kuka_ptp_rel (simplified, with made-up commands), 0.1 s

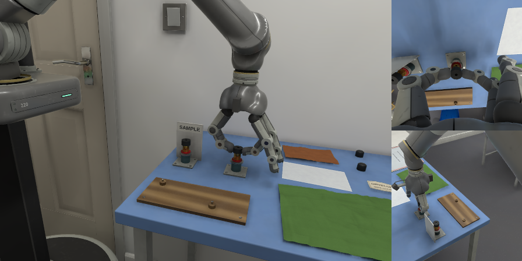R joints -23 42 -10 91 -6 55 0, 640 168 56, 0 0 -100, 100 -8 0, 19, tips 0 -23 158, 30 99 175, 0 19 160, -30 97 175. Torso joints 724. Camera 745 -451 326, -32 89 -33, 93 35 4

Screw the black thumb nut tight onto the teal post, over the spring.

PTP_REL {A1 -2.02, A2 0.33, A3 -2.86, A4 0.03, A5 2.51, A6 0.38, A7 9.70}
GRIP(4.6)
SET_index({index_x 0.0, index_y -3.0, index_z 0.5})
SET_ring({ring_x 0.0, ring_y -1.9, ring_z 0.6})
